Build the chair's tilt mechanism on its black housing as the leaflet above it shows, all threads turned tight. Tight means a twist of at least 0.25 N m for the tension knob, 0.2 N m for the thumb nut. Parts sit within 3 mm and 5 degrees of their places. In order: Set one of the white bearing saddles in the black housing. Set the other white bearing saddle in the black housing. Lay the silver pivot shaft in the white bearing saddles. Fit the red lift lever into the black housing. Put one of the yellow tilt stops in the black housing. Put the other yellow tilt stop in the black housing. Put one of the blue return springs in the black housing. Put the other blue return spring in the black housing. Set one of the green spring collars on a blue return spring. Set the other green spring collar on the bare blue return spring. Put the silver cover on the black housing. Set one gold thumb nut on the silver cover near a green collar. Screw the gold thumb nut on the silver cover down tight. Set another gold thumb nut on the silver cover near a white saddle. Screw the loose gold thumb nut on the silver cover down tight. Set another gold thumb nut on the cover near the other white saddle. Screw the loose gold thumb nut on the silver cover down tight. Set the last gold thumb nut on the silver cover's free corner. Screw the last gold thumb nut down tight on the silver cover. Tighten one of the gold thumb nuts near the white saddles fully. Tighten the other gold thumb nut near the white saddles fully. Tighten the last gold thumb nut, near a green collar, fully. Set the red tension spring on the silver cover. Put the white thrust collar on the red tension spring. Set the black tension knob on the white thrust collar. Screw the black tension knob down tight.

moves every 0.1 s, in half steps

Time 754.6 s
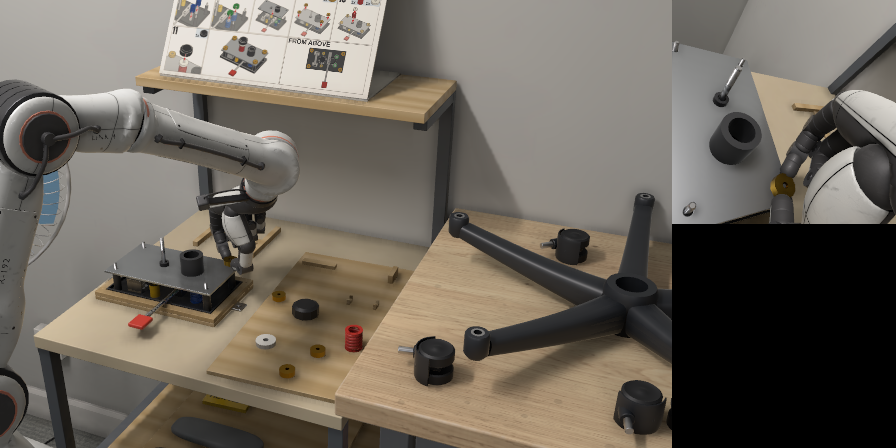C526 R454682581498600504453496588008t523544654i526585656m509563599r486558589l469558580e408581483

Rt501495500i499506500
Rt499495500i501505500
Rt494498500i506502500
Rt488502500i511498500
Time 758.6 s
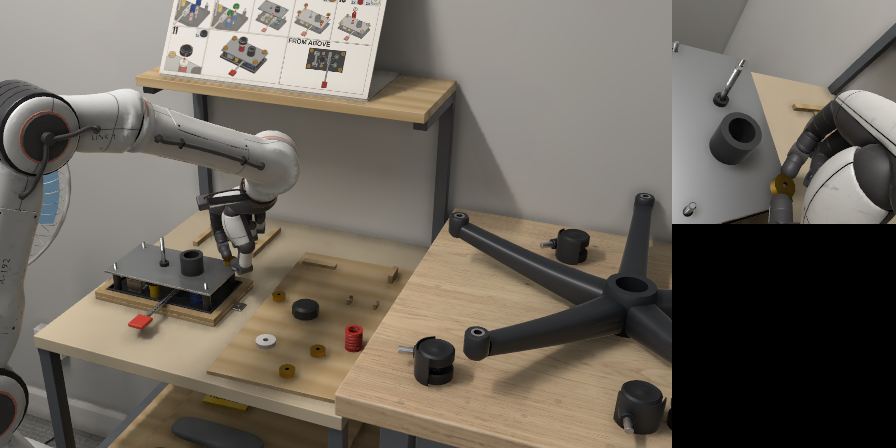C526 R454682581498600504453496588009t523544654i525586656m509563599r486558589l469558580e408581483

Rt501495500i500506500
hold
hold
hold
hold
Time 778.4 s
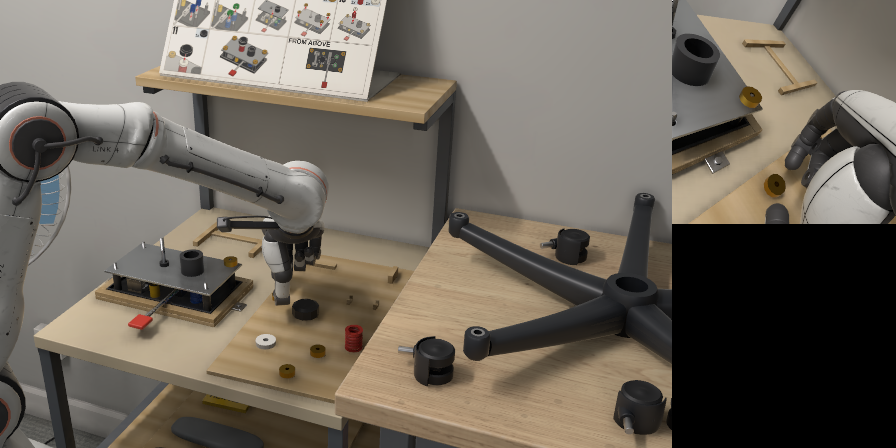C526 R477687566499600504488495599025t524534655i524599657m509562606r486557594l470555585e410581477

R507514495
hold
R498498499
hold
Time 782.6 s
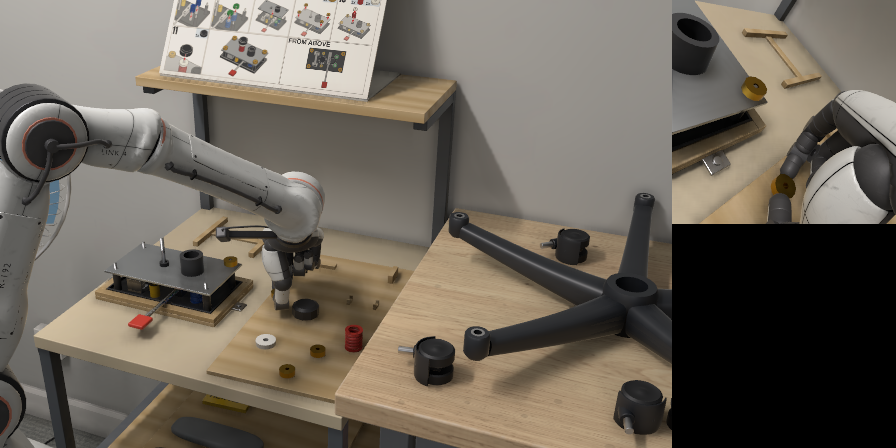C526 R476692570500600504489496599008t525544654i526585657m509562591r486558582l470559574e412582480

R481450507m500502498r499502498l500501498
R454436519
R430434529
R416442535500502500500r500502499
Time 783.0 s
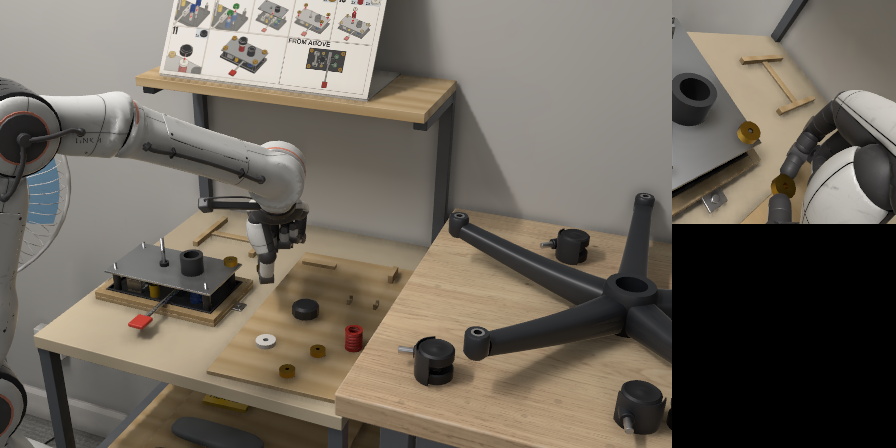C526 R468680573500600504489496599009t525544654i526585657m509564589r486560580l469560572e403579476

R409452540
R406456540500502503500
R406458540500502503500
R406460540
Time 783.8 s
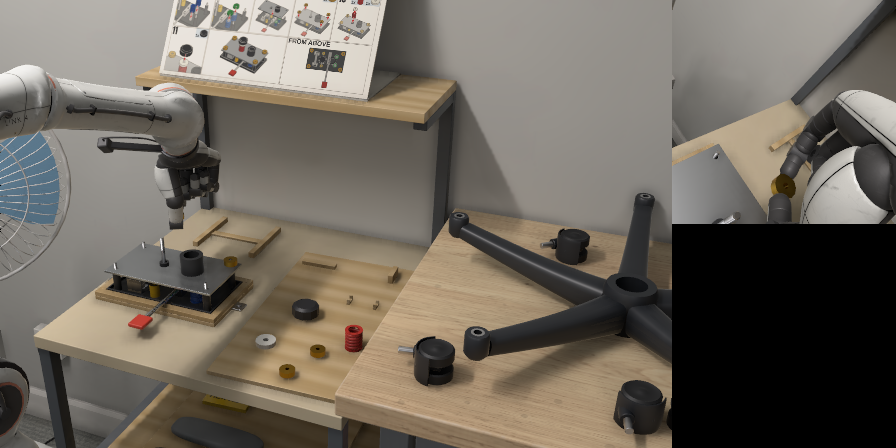C526 R426664592500600504493496600009t525544654i526585657m509564589r486561579l469560572e388575467

R419526535500502503500
R442556524
R468564512
R489552504
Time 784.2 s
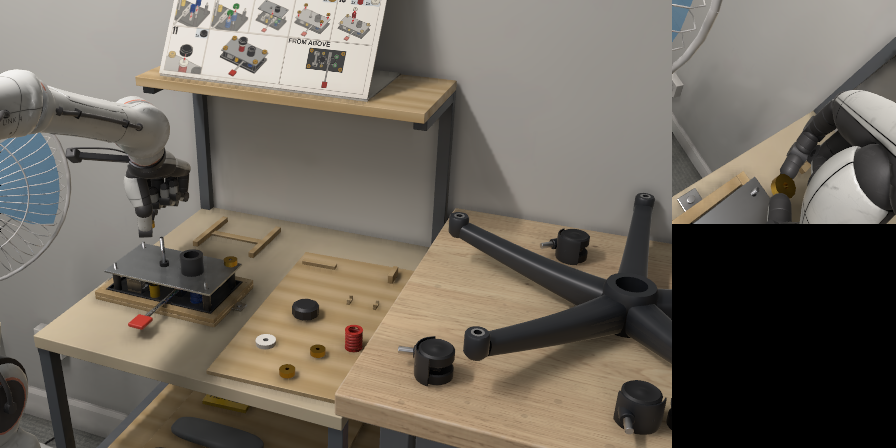C526 R412673598499600503493497600009t525544654i526585657m509564589r486561579l469560572e388576471

R500532497
hold
hold
R501498498
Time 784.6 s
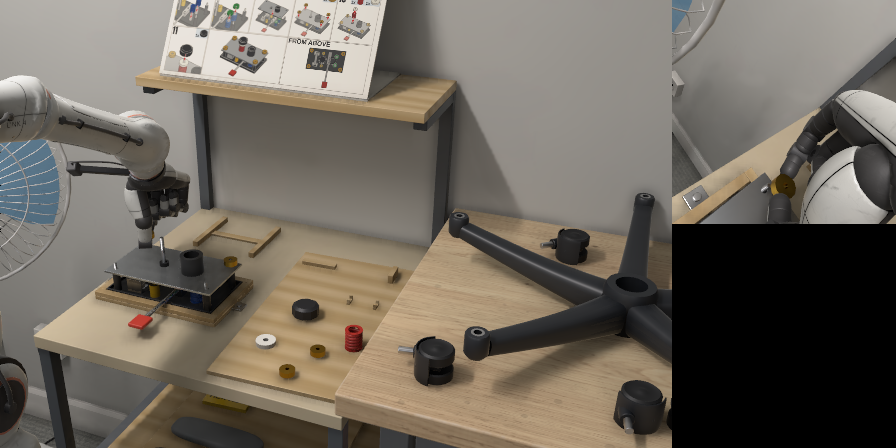C526 R412678598499600504493496600009t525544654i526585657m509564589r486561579l469560572e389576472

hold
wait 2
R501500498
hold
hold
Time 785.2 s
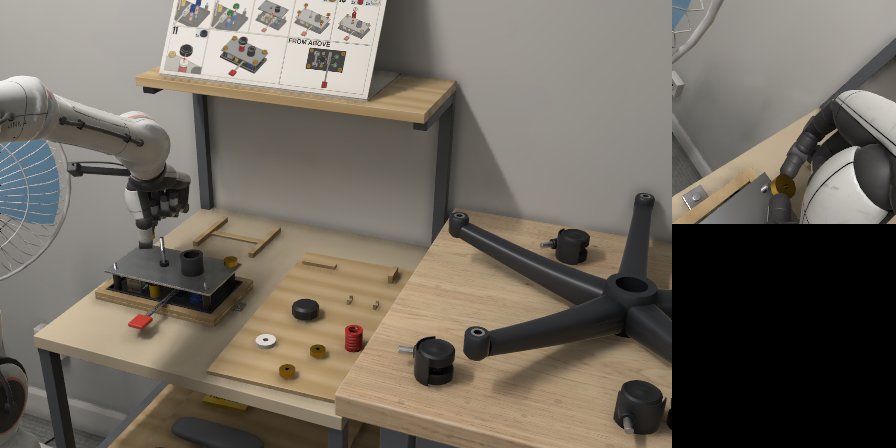C526 R412678598499600504493496600009t525544654i526585657m509564589r486561579l469560572e389576472

hold
R498498499
R496498499501500498500
R493500499
R491500498503500500500
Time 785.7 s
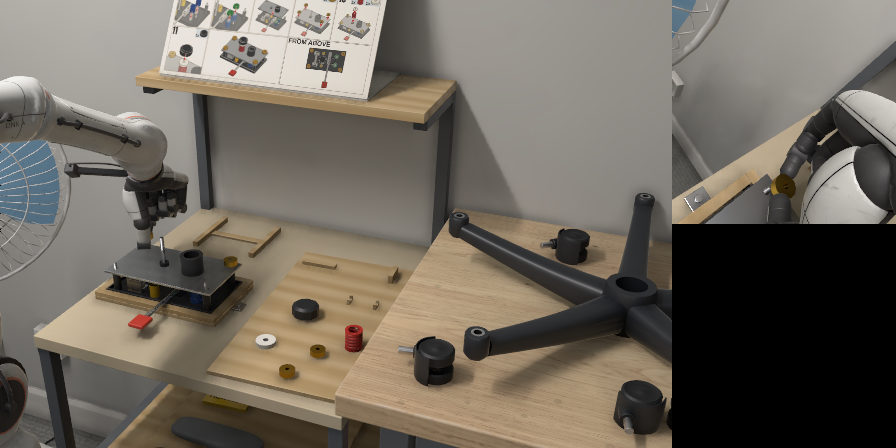C526 R411678598500600505493495600009t525544654i526585657m509564589r486561579l469560572e388576472

R493500499
R493500499501500498500
R493502499
R496504499
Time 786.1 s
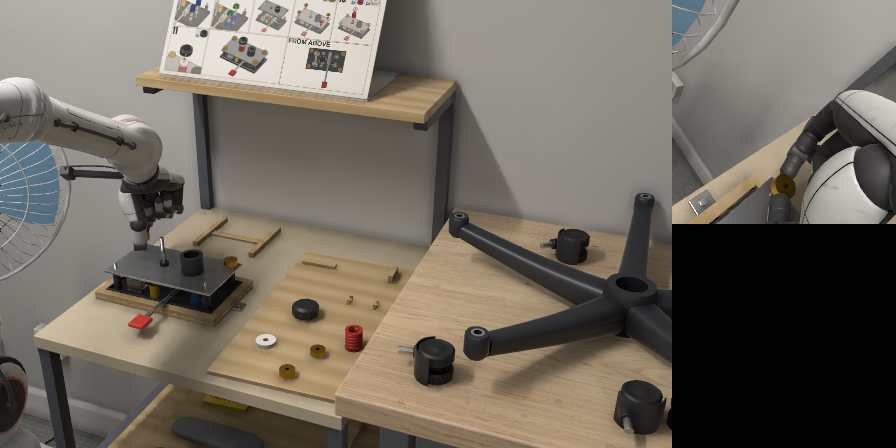C526 R410679598500600505493495600009t525544654i526585657m509564589r486561579l469560572e388576471

R498508499
R501510498
R501508498
R500508497
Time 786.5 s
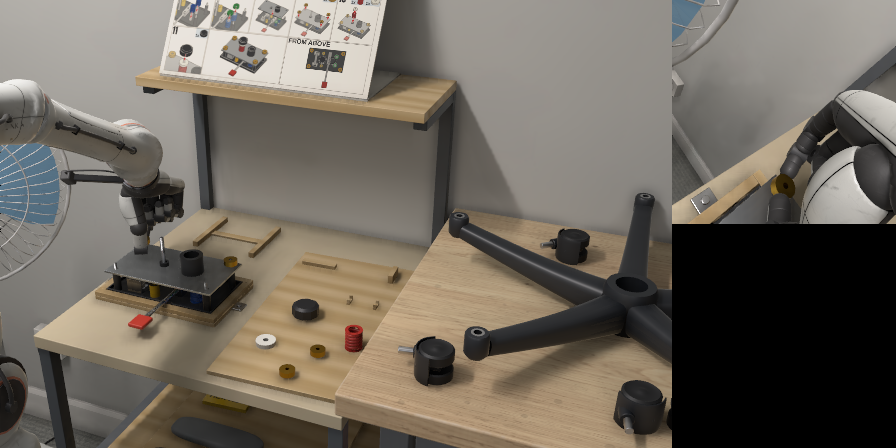C526 R410681598500600505493495600009t525544654i526585657m509564589r486561579l469560572e388576472

R500506497
hold
R501498498
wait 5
Ri500497499m500500501r500500501l500500501
Rt500497500i500503500m500500503r500499502l500499502
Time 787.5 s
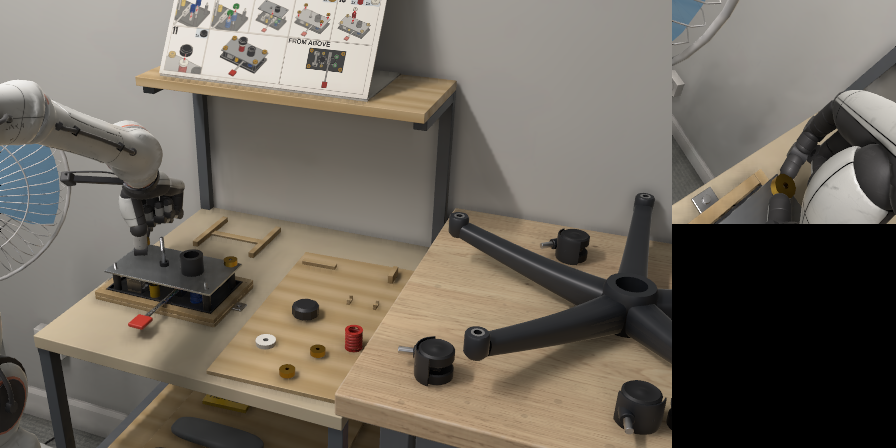C526 R410681598500600505493495600009t525544654i525585657m509564590r486561580l469560572e388576472

Rt499495500i501505500m500499504r500499503l501499503
Rt495496500i505503500m500499504r500499503l501499503
Rt490500500i510500500m500500503r500500503
Rt487505500i513496500m500500503r500500502l501500502
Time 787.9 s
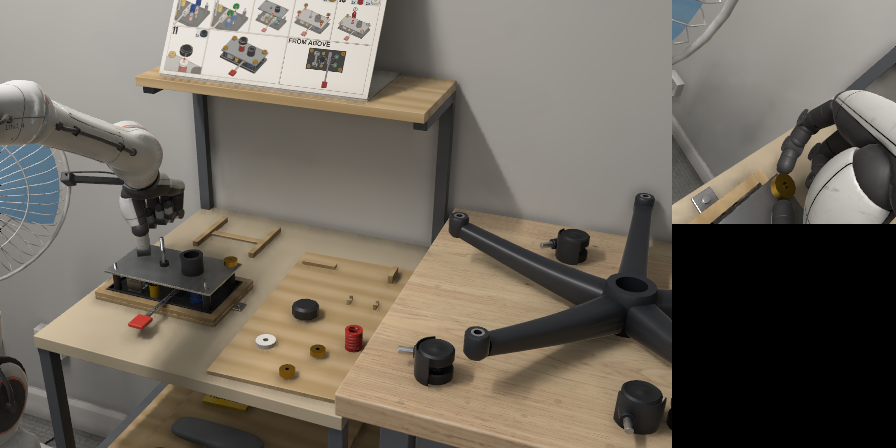C526 R410681598500600505493495600014t517541654i534588657m509563595r486560584l469558576e388576472

Rt488506500i510494500r500500502
Rt495506500i504494500m500500502l500500502
Rt501507499i498493498r500499501
Rt505508499i495492498m500500501r500499501
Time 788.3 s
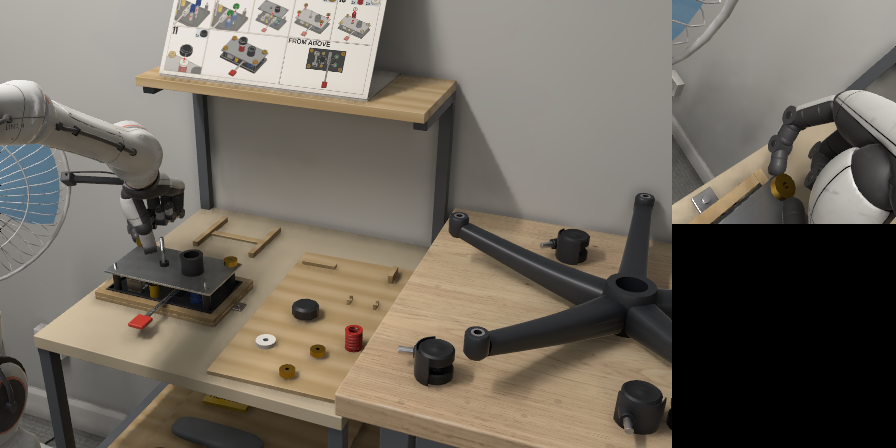C526 R410681598500600505493495600001t510549654i539580656m509563597r486559586l469558578e388576472

Rt506505499m500500501
Ri496496498r500500501
Rt506503499i496497498m500500501
Rt507502499i495497498l501499501
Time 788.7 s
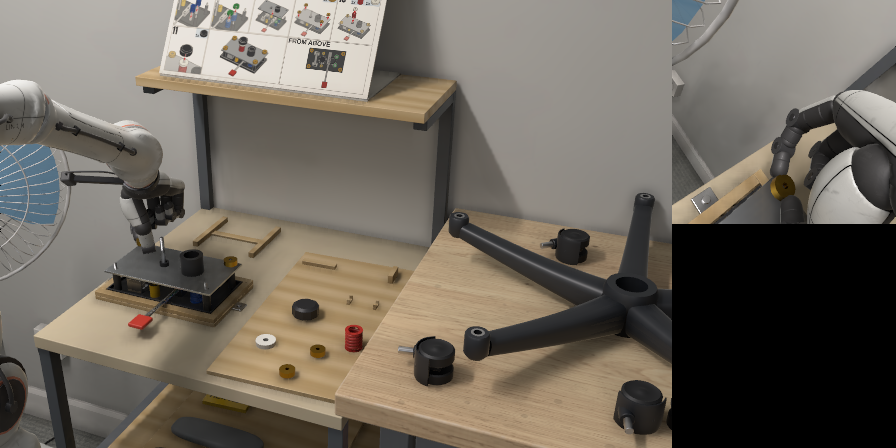C526 R410681598500600505493495600002t513549655i536581657m509563598r486559587l469558578e388576472

Rt508502498i494497497
Rt510502498i494497497r500500501
Rt510503498i494497497
Rt509504498i494496498
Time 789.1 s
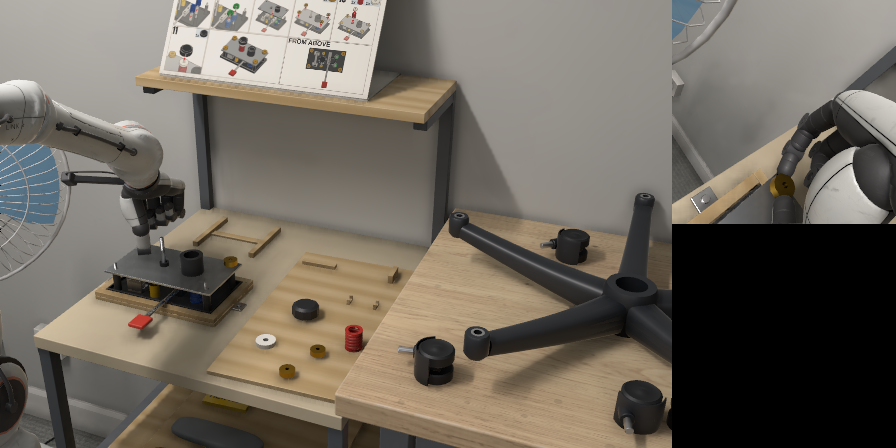C526 R410681598500600505493495600008t521545655i528584657m509563598r486559588l469557579e388576472

Rt508505498
Rt504500500i498500500m500500501
Rt503497500i500503500
Rt502496499i500505499
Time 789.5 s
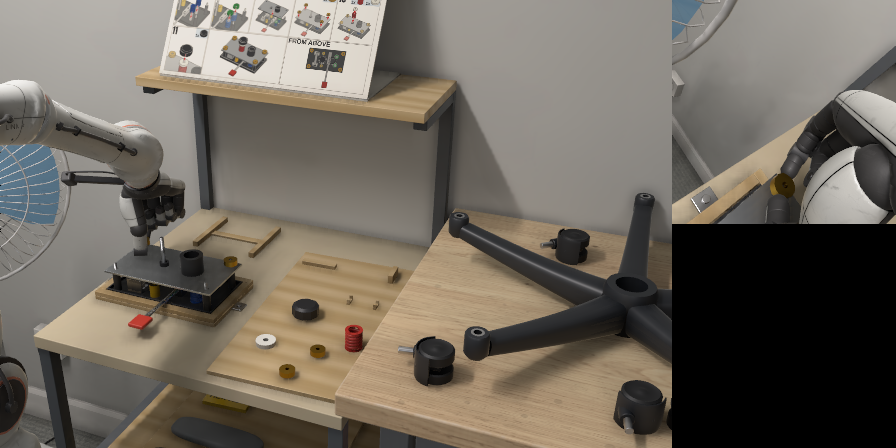C526 R410681598500600505493495600012t526542655i525587658m509563599r486559588l469557579e388576472

Rt498497499i502503499
Rt491499500i507501500
Rt486503500i513497500
Rt485506500i513494500
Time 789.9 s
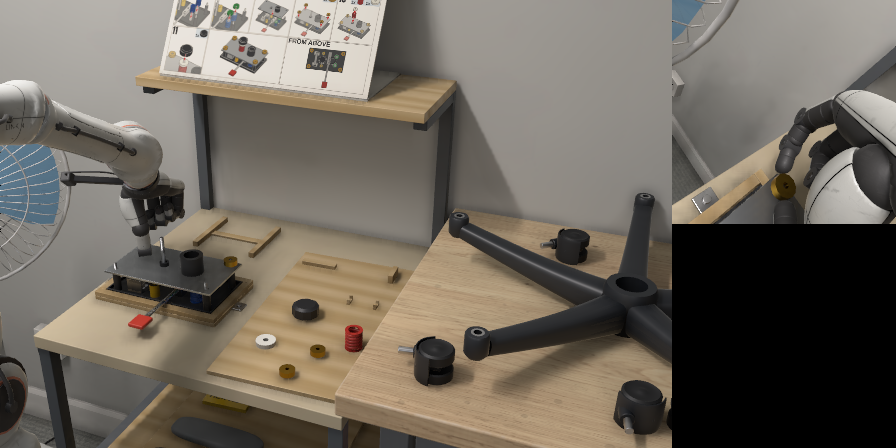C526 R410681598500600505493495600012t514542654i536587657m509563599r486559588l469557579e388576472

Rt492507500i508494500
Rt499507500i501493499
Rt504508499i496493498
Rt505507499i495493498
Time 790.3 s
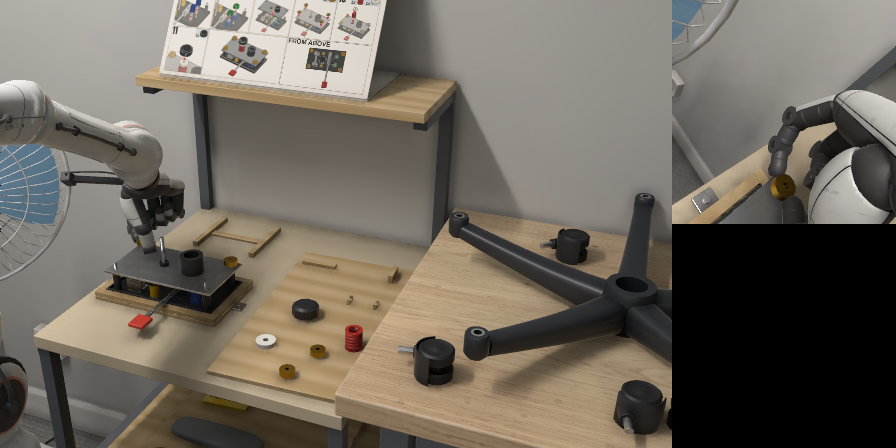C526 R410681598500600505493495600001t511549654i539580656m509563599r486559588l469557579e388576472

Rt505504499i496495499
Rt505503499i496496498
Rt507502498i495497497
Rt508502498i494497497
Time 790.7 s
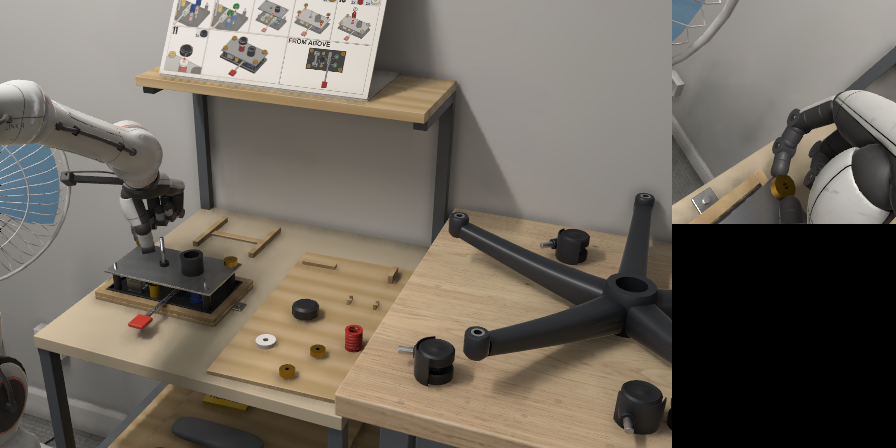C526 R410681598500600505493495600004t514547655i535582657m509563599r486559588l469557579e388576472

Rt510502498i494497498
Rt510503498i494497498
Rt509505498i494496498
Rt508506498
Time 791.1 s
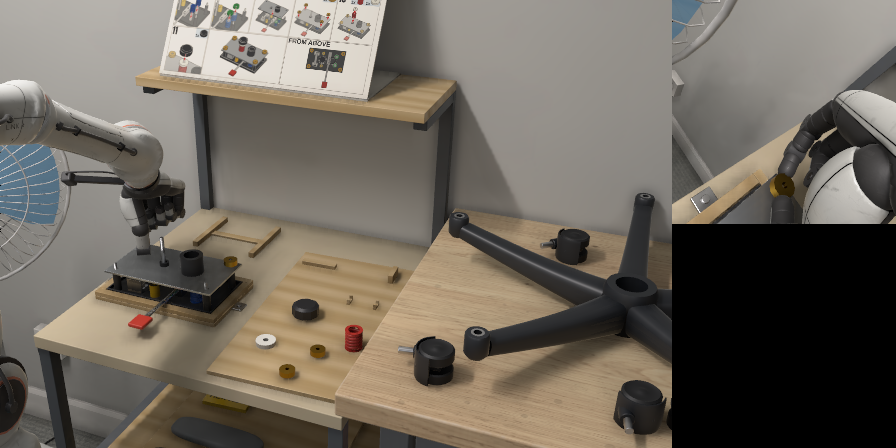C526 R410681598500600506493494600009t522544655i527585658m509563599r486559588l469557579e388576472

Rt507506498
Rt504499499i499502499
Rt503496499i499505499
Rt500496499
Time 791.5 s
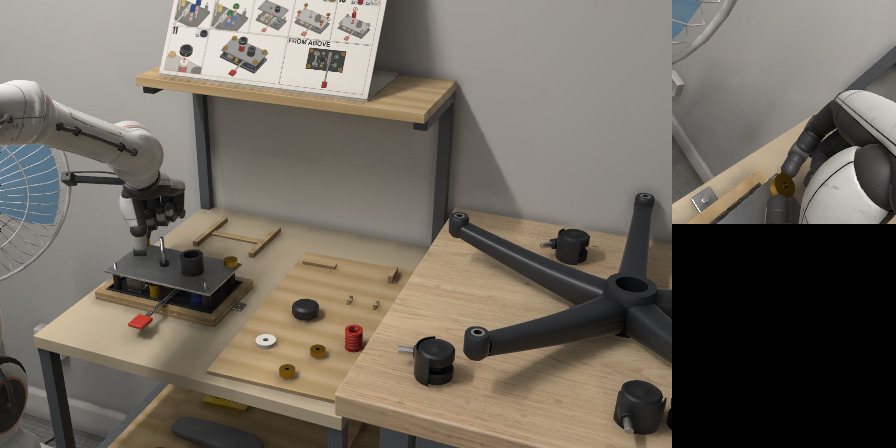C526 R410681598500600505493495600014t527541654i525588657m509563599r486559588l469557579e388576472

Rt494498500i505502500
Rt487502500i511498500
Rt485505500i514495500
Rt489507500i510494500
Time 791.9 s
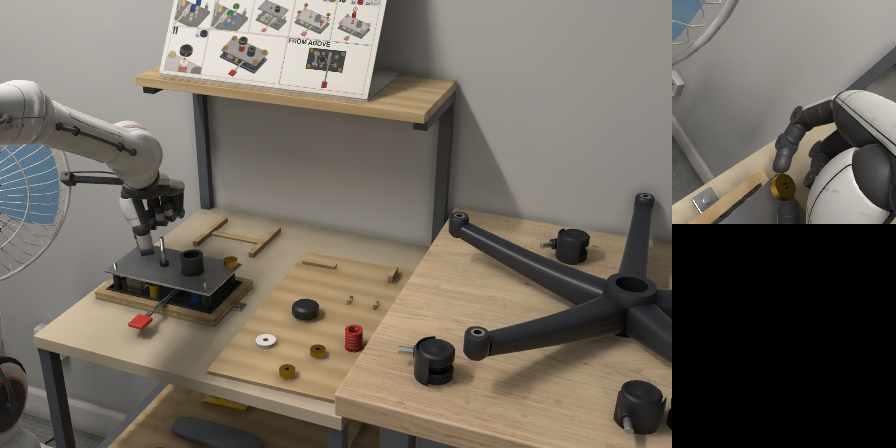C526 R410681598500600505493495600010t511543654i538586657m509563599r486559588l469557579e388576472

Rt496507500i504494500
Rt502507500i498493499
Rt505508499i495492498
Rt506505499
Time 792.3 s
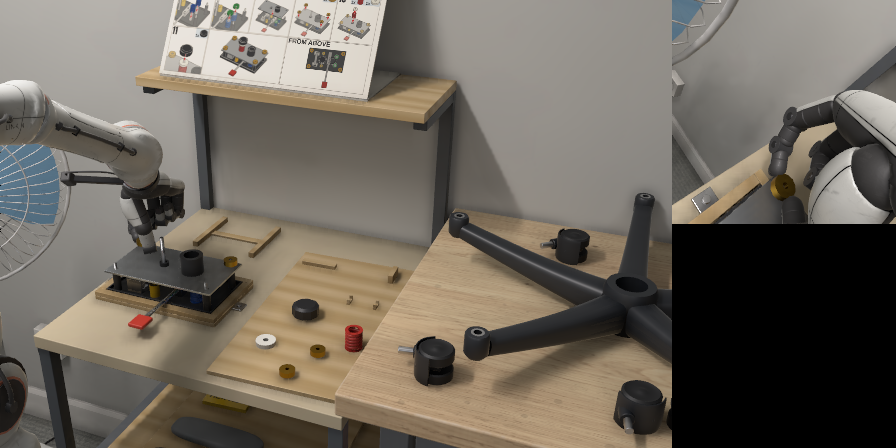C526 R410681598500600505493495600001t511549655i539581657m509563599r486559588l469557579e388576472

Ri496495498
Rt506503498i495496497
Rt507503498i494497497
Rt509502498i494497497
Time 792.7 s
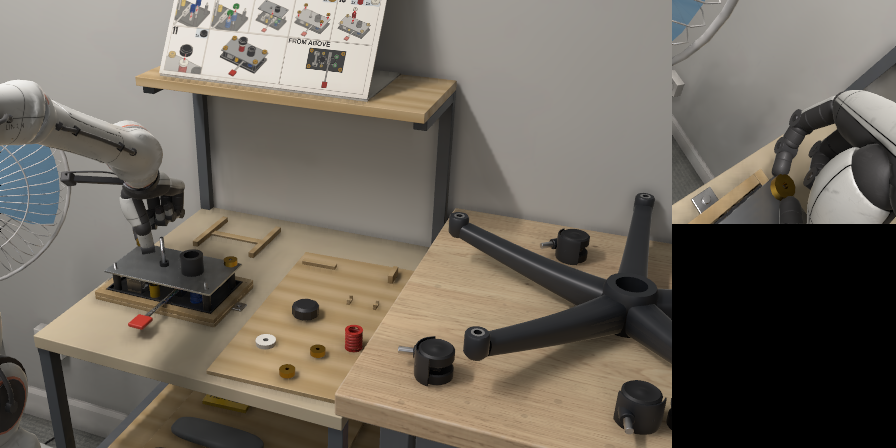C526 R410681598500600505493495600005t514547655i534583658m509563599r486559588l469557579e388576472

Rt510503498i494496497
Rt510504498i494496497
Rt510505497i495495497
Rt508506498
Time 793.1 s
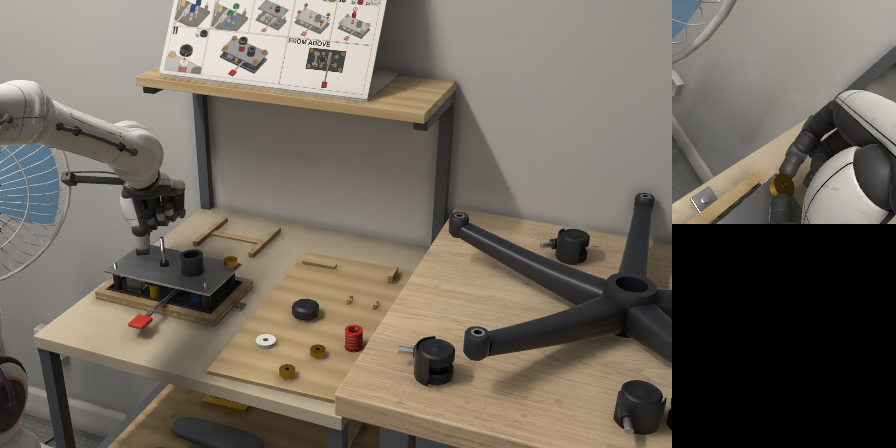C526 R410681598500600505493495600009t524544654i526585657m509563599r486559588l469557579e388576472

Rt504499500i499500500
Rt502496500i499503500
Rt501496500i499504500
Rt497497499i503503499
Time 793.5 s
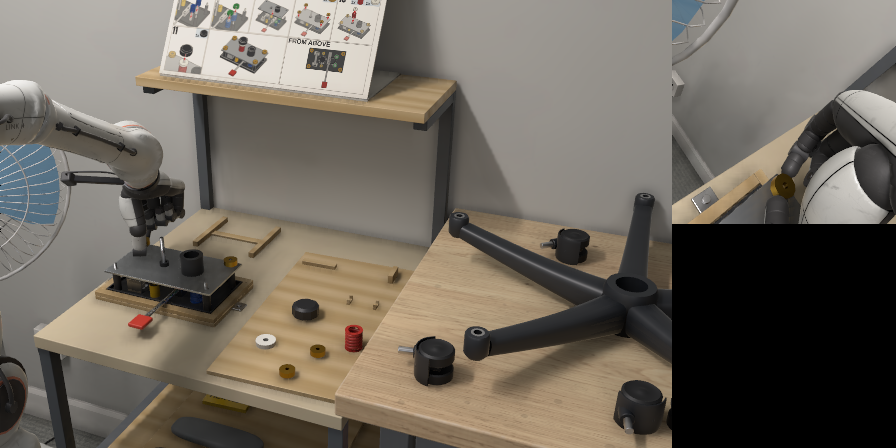C526 R410681598500600505493495600014t526540655i525589657m509563599r486559588l469557579e388576472

Rt490500500i509500500
Rt485504500i514496500
Rt486506500i513494500
Rt493506499i506494499
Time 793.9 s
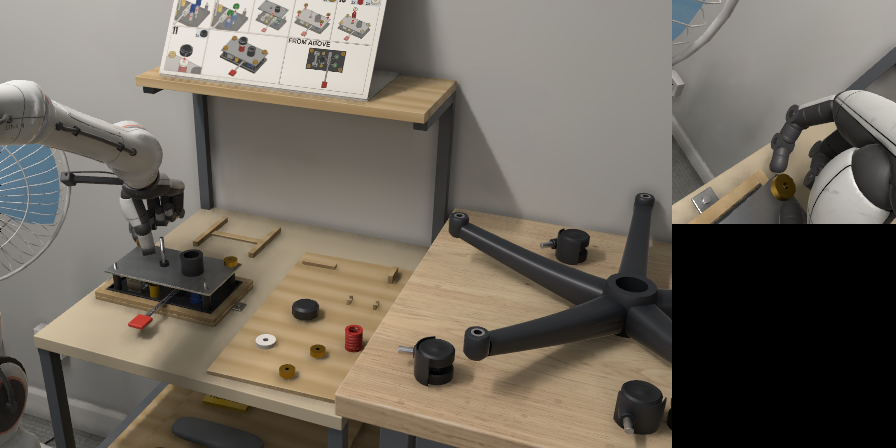C526 R410681598500600505493495600008t510545654i541584657m509563599r486559588l469557579e388576472

Rt500507499i499494498
Rt504508499i495493498
Rt506506500i496494499
Ri496495499
